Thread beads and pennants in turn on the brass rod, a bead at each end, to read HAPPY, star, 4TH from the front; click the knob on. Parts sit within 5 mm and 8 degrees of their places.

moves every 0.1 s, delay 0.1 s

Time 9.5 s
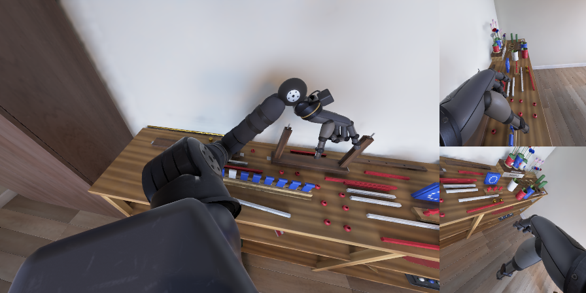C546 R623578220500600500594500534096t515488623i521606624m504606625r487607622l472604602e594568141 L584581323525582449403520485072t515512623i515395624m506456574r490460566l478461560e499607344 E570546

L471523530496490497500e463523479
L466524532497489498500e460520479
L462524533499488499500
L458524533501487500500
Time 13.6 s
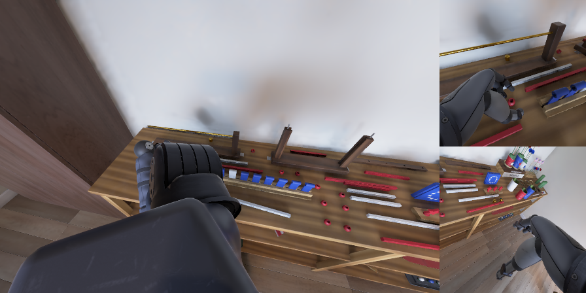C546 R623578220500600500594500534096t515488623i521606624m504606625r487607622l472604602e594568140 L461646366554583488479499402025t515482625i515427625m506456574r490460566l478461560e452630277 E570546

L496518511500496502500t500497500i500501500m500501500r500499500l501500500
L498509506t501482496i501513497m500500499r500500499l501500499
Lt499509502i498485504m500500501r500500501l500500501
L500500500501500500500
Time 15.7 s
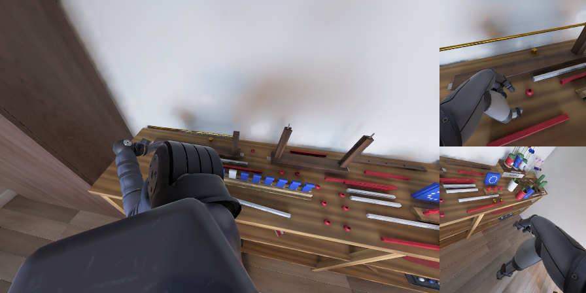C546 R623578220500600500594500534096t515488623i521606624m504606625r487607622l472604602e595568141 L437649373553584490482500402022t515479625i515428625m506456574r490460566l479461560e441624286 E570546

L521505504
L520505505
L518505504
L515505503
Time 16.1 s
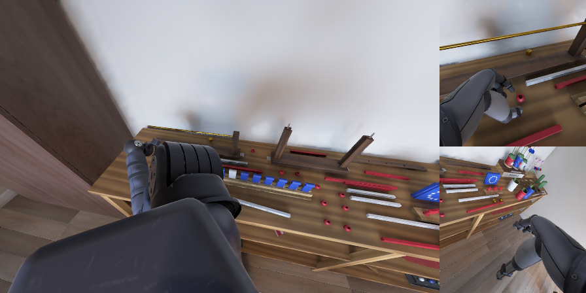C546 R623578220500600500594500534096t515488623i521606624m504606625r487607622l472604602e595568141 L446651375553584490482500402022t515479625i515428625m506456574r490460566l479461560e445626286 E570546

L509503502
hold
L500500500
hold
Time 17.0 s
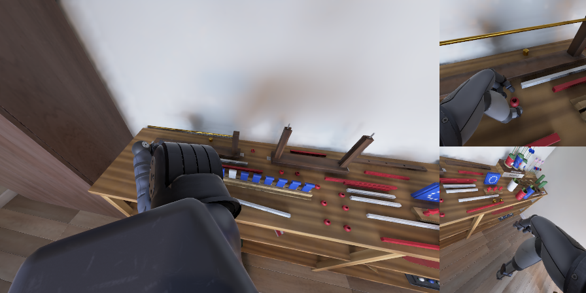C546 R623578220500600500594500534096t515488623i521606624m504606625r487607622l472604602e594568141 L449655377554584490482500402022t515479625i515428625m506456574r490460566l479461560e446627286 E570546

L500514502
L500510501
L501509500t498499500
hold
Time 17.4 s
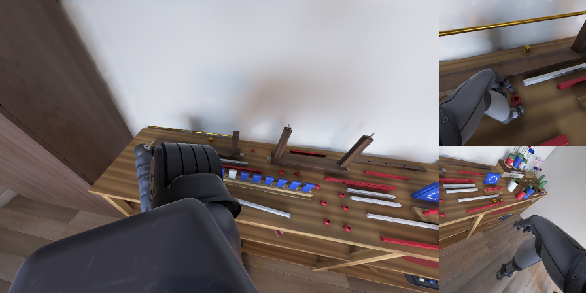C546 R623578220500600500594500534096t515488623i521606624m504606625r487607622l472604602e594568141 L449659379554584491482501402023t517479625i516428625m506456574r490460566l479461560e448628289 E570546

Lt497499500
Lt496499500i499500500
hold
L501503500t495498499
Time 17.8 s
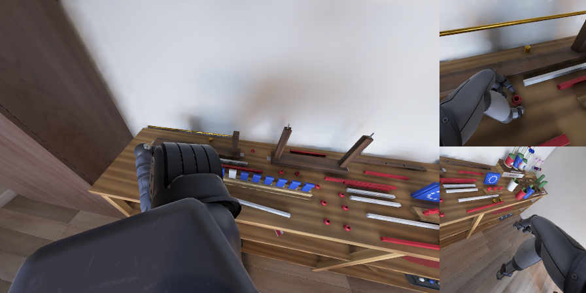C546 R623578220500600500594500534096t515488623i521606624m504606625r487607622l472604602e594568141 L448659379554584491482501402023t517480625i516428625m506456574r490460566l479461560e448628289 E570546

L501496500
L501487500500500500500t495498499i499500500
L500480500t499499500
L500480499t502501501
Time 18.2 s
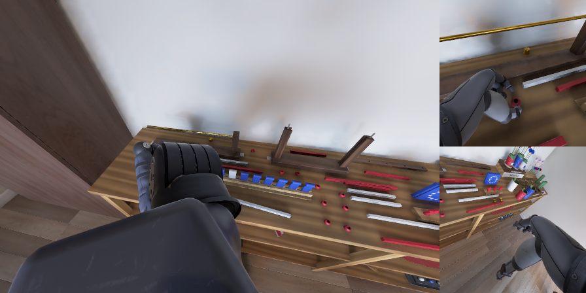C546 R623578220500600500594500534096t515488623i521606624m504606625r487607622l472604602e595568140 L449654378553584490482500402021t512478624i515428625m506456574r490460566l479461560e446627287 E570546

L500484499
L500491500
Lt501500500
hold
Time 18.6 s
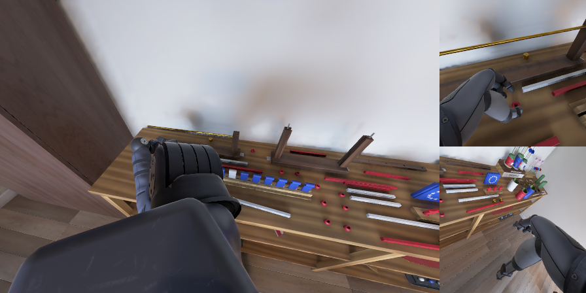C546 R623578220500600500594500534096t515488623i521606624m504606625r487607622l472604602e595568141 L449650378553584490482500402022t515479625i515428625m506456574r490460566l479461560e445627288 E570546

hold
L499498500500504500500
L499497500501508500500
L499499500501512500500
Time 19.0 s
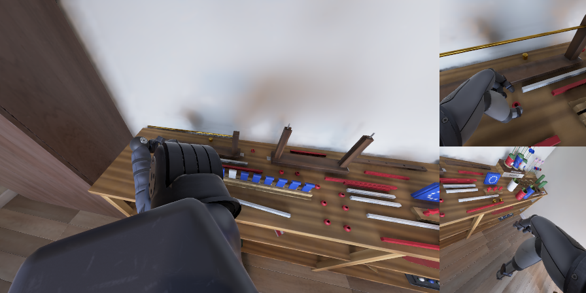C546 R623578220500600500594500534096t515488623i521606624m504606625r487607622l472604602e594568141 L449649378553584488476501403022t515479625i515428625m506456574r490460566l479461560e444626289 E570546

L499500500500515500500
L498502500499517500500
L499503500500518500500
L499503499500517500500
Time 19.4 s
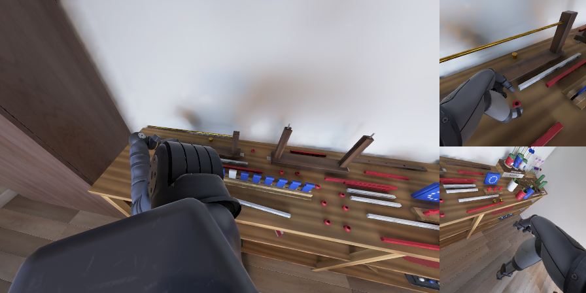C546 R623578220500600500594500534096t515488623i521606624m504606625r487607622l472604602e595568141 L448650377548584475452501412022t515479625i515428625m506456574r490460566l479461560e438621297 E570546

L500504499500516500500
L500505500499513500500
L500504500499509500500
L501503500500505500500
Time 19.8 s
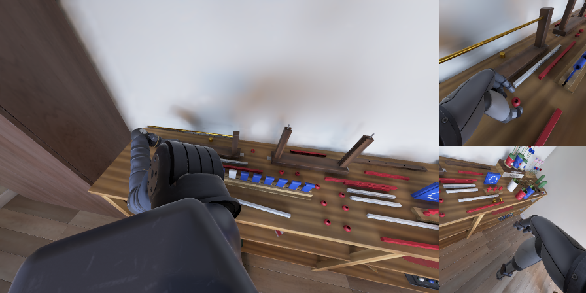C546 R623578220500600500594500534096t515488623i521606624m504606625r487607622l472604602e595568141 L448652377542584465436500423022t515479625i515428625m506456574r490460566l479461560e435617303 E570546

hold
hold
hold
L501506501
L502512502
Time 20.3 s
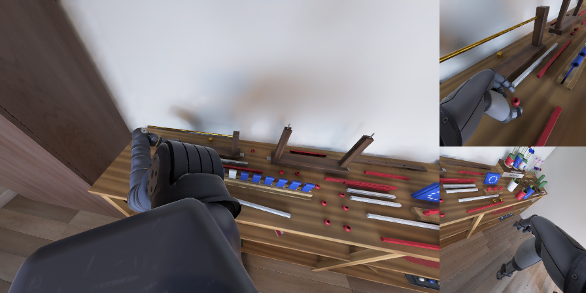C546 R623578220500600500594500534096t515488623i521606624m504606625r487607622l472604602e595568141 L448652377541584465435500424022t515479625i515428625m506456574r490460566l479461560e435617304 E570546

L503514503500499501500
L503514503
L502513501
L501509500
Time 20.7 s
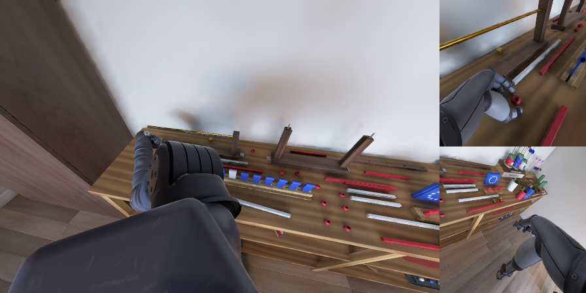C546 R623578220500600500594500534096t515488623i521606624m504606625r487607622l472604602e595568141 L449658378541584465435500424022t515479625i515428625m506456574r490460566l479461560e437618305 E570546

L500507499
hold
L501507500t498500500
hold
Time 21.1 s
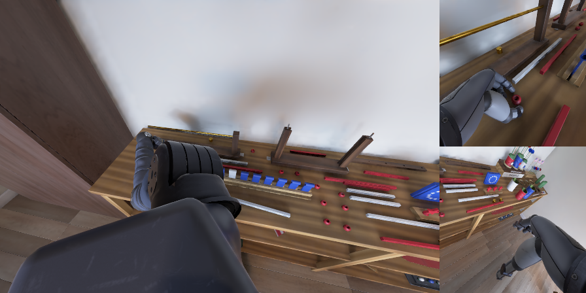C546 R623578220500600500594500534096t515488623i521606624m504606625r487607622l472604602e594568141 L449659379541584465435500424022t517479624i515428625m506456574r490460566l479461560e437618306 E570546

L501506499
L500500499t497499500
L500493499
L500485500i500499500
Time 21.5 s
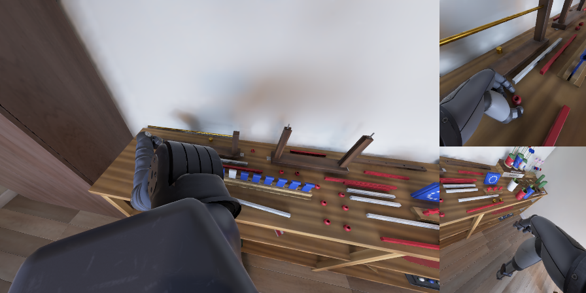C546 R623578220500600500594500534096t515488623i521606624m504606625r487607622l472604602e594568141 L449658379541584465435500424022t516479624i515428625m506456574r490460566l479461560e437618305 E570546

L500480499t501500500e499499500
L500481499t501500500
L501485500
L500491501i500501500
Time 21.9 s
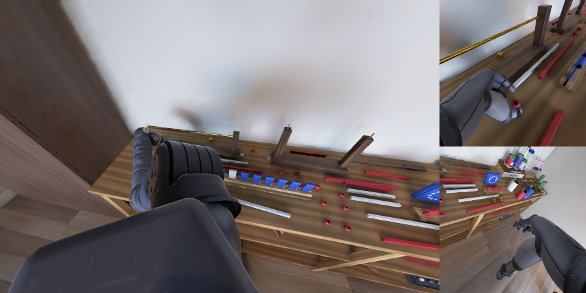C546 R623578220500600500594500534096t515488623i521606624m504606625r487607622l472604602e595568141 L449651378541584465435500424022t515479624i515427625m506456574r490460566l479461560e436618304 E570546

hold
hold
L500500499
L500501499
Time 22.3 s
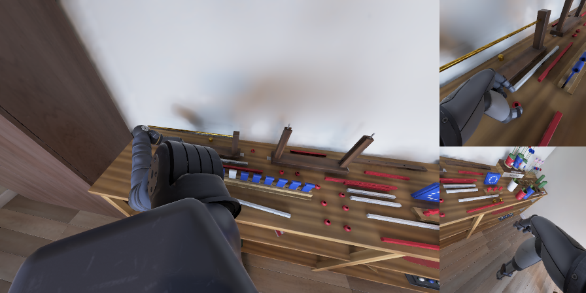C546 R623578220500600500594500534096t515488623i521606624m504606625r487607622l472604602e595568140 L449649378541584465435500424022t515479624i515428625m506456574r490460566l479461560e436617304 E570546

L500506499
L499513499
L498517499
L499517499500501500500
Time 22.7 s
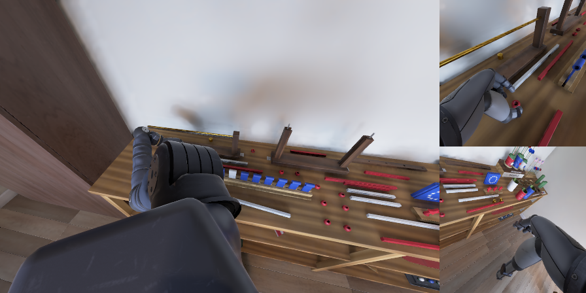C546 R623578220500600500594500534096t515488623i521606624m504606625r487607622l472604602e595568141 L449653378541584465435500424022t515479624i515428625m506456574r490460566l479461560e436618304 E570546

L500514499
L500510500
L499505500
hold
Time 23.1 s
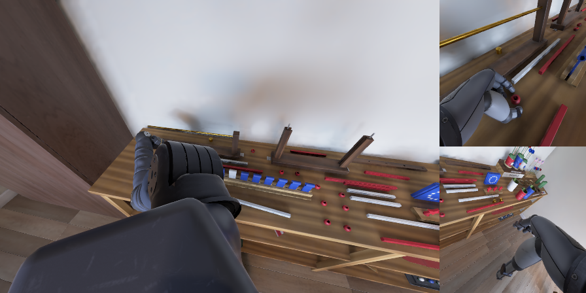C546 R623578220500600500594500534096t515488623i521606624m504606625r487607622l472604602e595568141 L449658377541584464435500424022t515479624i515428625m506456574r490460566l479461560e437618304 E570546

L500500500
hold
hold
L500501500500499499500
L500502501
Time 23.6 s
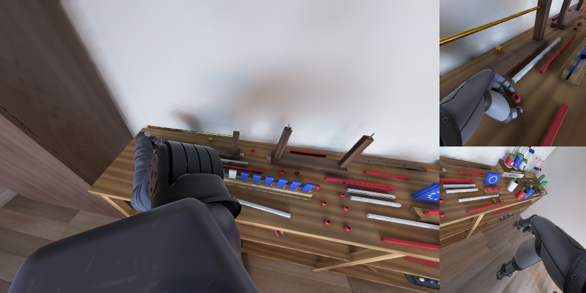C546 R623578220500600500594500534096t515488623i521606624m504606625r487607622l472604602e595568141 L449659378541584465435500424022t515479624i515428625m506456574r490460566l479461560e437618305 E570546

hold
L501502500
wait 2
L501500500t499495500i500505500
L501499500
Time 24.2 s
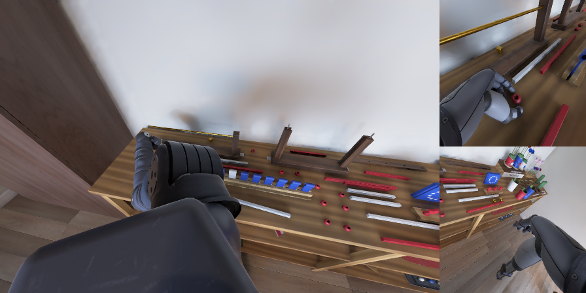C546 R623578220500600500594500534096t515488623i521606624m504606625r487607622l472604602e595568141 L449659378542584465435500424021t516478624i515429625m506456574r490460566l479461560e437618305 E570546

L501499500i500505500
Lt500495500i500505500
Lt500496500i500505500
Lt500496500i500505500
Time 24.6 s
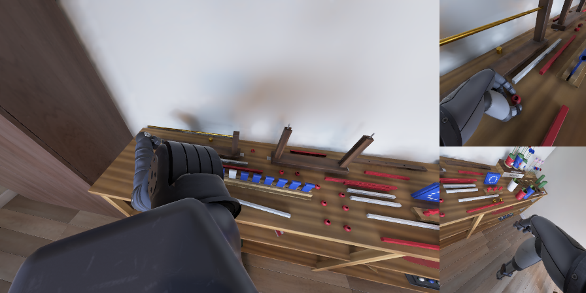C546 R623578220500600500594500534096t515488623i521606624m504606625r487607622l472604602e595568141 L449658378542584465435500424013t515473624i515434626m506456574r490460566l479461560e437618305 E570546

Lt500496500i500505500
Lt500498499i500503499
Lt500491497i501509497m500500498r500500498l500500499
Lt501485495i502515494m500500497r500500497l501500497
